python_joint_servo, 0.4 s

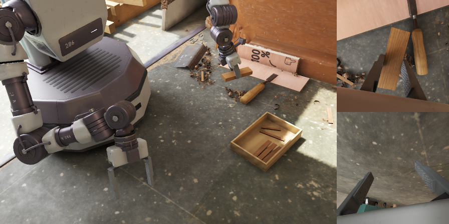R joints 20 22 -36 111 2 -110 46, 505 -215 103, 34 -34 -88, 31 92 -24, 104. L joints 87 63 -123 98 -56 -26 2, 450 487 72, 18 29 -94, 84 -53 -1, 39. Torso joints 16. Camera 980 -510 862, -52 54 -66, 77 63 -10
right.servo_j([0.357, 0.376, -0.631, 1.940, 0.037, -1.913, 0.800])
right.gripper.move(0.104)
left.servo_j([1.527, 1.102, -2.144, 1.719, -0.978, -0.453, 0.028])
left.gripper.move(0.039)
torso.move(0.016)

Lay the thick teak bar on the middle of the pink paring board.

right.servo_j([0.358, 0.376, -0.630, 1.941, 0.037, -1.915, 0.799])
left.servo_j([1.483, 1.238, -2.132, 1.422, -0.684, -0.197, -0.767])
left.gripper.move(0.030)
